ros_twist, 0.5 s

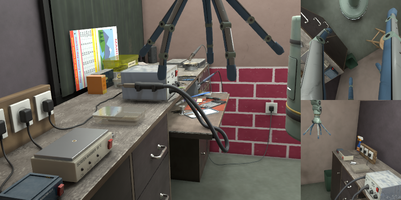R 334 386 264, 0 0 -100, 0 100 0, 182, tips 0 -100 191, 138 -45 166, 59 81 192, -59 81 192, -138 -45 166. Camera 239 988 361, 31 -92 -25, -95 -31 -5

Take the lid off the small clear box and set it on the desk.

twist: {linear: {x: 0.000, y: 0.001, z: -0.100}, angular: {x: 0.00, y: 0.00, z: 0.00}}
gripper: {position: 0.182}
thumb: {thumb_x: 0.000, thumb_y: 0.000, thumb_z: 0.000}
index: {index_x: 0.000, index_y: 0.000, index_z: 0.000}
middle: {middle_x: 0.000, middle_y: 0.000, middle_z: 0.000}
ring: {ring_x: 0.000, ring_y: 0.000, ring_z: 0.000}
little: {little_x: 0.000, little_y: 0.000, little_z: 0.000}
